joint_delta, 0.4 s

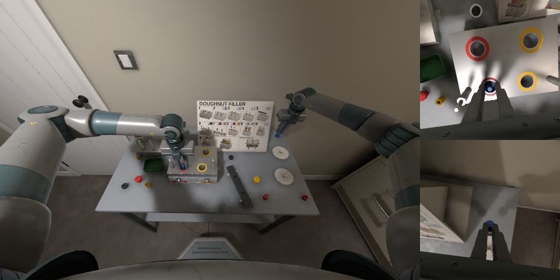R joints 74 49 -83 75 -104 74 -151, 725 -422 104, 16 -1 -99, -2 -100 0, 10. L joints 79 35 -97 121 -105 83 -94, 482 127 115, 0 0 -100, -2 -100 0, 24. Torso joints 781. Base. Head 0 49. Camera 134 -2 703, 66 0 -75, 0 -100 0

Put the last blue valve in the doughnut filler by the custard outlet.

R532529505721490583683490 L527520518467540508441506 B500500500 E499500
